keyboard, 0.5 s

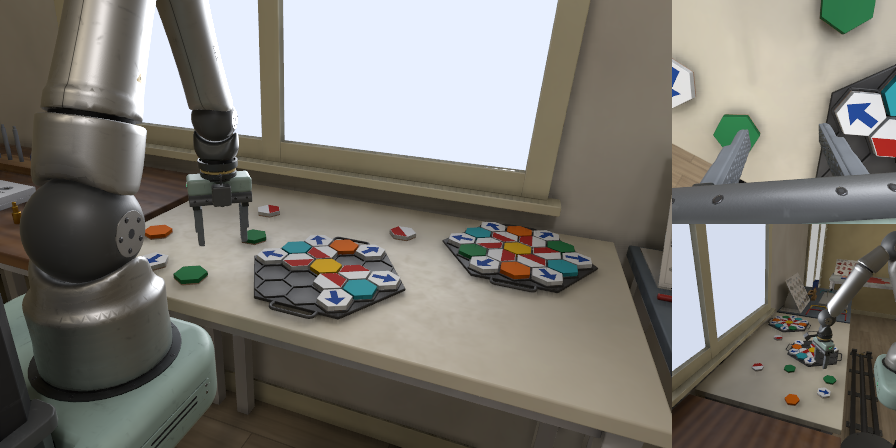R -203 386 834, 0 100 0, 95 0 32, 68. Base. Camera 1295, 1 39 92, 100 -3 0

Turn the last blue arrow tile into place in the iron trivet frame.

> a109 f14 w7 e8
